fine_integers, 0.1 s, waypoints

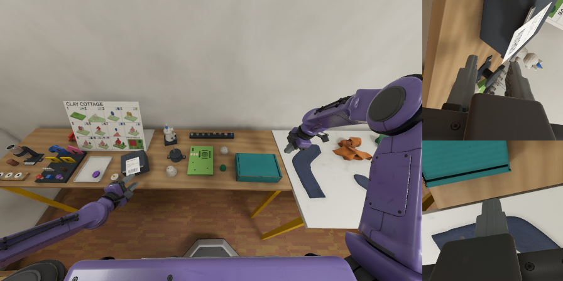R 538 -390 952, 4 10 -99, 100 -5 4, 0. L 422 370 883, 85 -12 -52, 53 21 82, 36. Base. Head -1 50. Camera 127 -1 1520, 65 -1 -76, -1 -100 0
53773,-38965,95187,-22391,-21304,-1577,0,42209,36999,88328,14319,16584,6666,3618,0,0,0,-135,8678

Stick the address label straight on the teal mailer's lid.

53789,-38981,95198,-22389,-21304,-1578,6,45729,38452,88328,14319,16583,6669,3618,-6,0,0,-86,8681
